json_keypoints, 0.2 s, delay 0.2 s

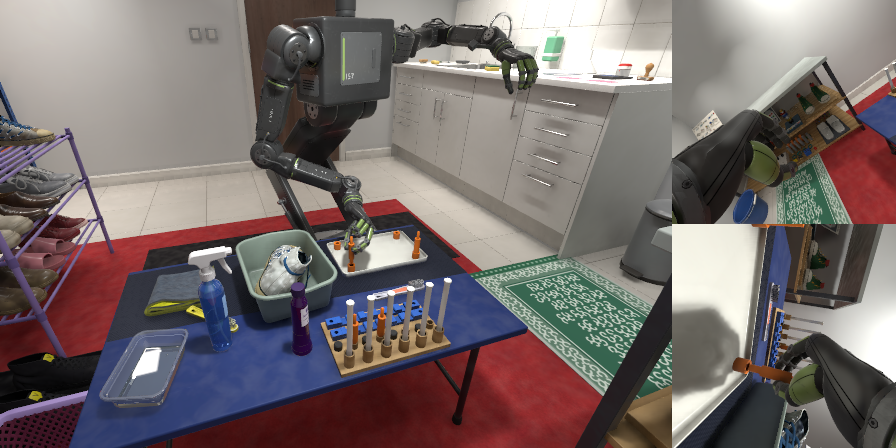R 317 -211 90, 27 -79 -55, 96 29 5, 13, tips 15 33 124, 24 62 125, 6 60 125, -10 41 58, -22 41 52. L 393 411 499, 36 -14 -92, -85 35 -39, 30, tips 15 -24 124, 21 -69 126, 4 -70 125, -13 -71 121, -27 -72 110. Base. Camera 980 -777 631, -70 54 -47, 61 79 0
{"right": {"points": [285.0, -116.7, 156.3, 301.4, -216.1, 89.1, 332.8, -206.7, 90.8], "thumb": [15.1, 33.1, 123.8], "index": [23.8, 61.6, 125.3], "middle": [6.5, 60.2, 124.9], "ring": [-9.7, 41.5, 57.7], "little": [-21.8, 40.9, 52.0]}, "left": {"points": [349.9, 427.9, 609.4, 371.9, 420.2, 489.0, 414.9, 402.7, 508.6], "thumb": [15.3, -24.4, 124.2], "index": [21.0, -69.5, 125.6], "middle": [4.0, -70.1, 125.5], "ring": [-12.6, -70.7, 121.3], "little": [-27.3, -72.3, 109.5]}, "base": [0.0, 0.0, 0.000]}

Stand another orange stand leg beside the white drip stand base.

{"right": {"points": [285.1, -116.1, 145.9, 307.7, -213.7, 79.2, 326.9, -208.0, 80.2], "thumb": [16.0, 38.5, 122.7], "index": [22.6, 58.4, 124.4], "middle": [6.3, 57.5, 123.9], "ring": [-9.7, 41.6, 57.6], "little": [-21.2, 40.1, 52.5]}, "left": {"points": [350.0, 428.1, 609.3, 371.9, 420.5, 488.9, 415.1, 402.9, 508.5], "thumb": [15.4, -24.2, 124.3], "index": [21.0, -69.7, 125.6], "middle": [4.0, -70.2, 125.5], "little": [-27.4, -72.4, 109.5]}, "base": [0.1, 0.1, 0.000]}
